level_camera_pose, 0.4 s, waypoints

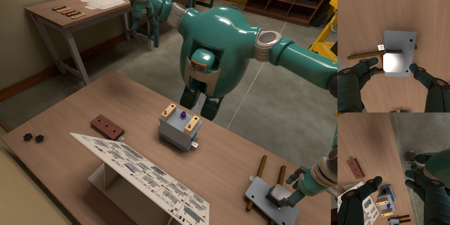R -87 344 731, 1 100 -1, 74 0 68, 50, tips 0 -34 145, 12 33 147, -12 33 147. L 430 566 159, 0 100 0, -73 0 -68, 68, tips 0 43 146, 12 -41 147, -12 -42 147. Base. Camera 682, 4 75 66, 100 -6 0
R478586433501600499574500568050t500500500i500500500m500500500 L608641290500600500427500432068t500500500i500500500m500500500 B500500500

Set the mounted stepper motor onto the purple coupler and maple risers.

R478586432501600500573500568049 L607658290500600500428499431068
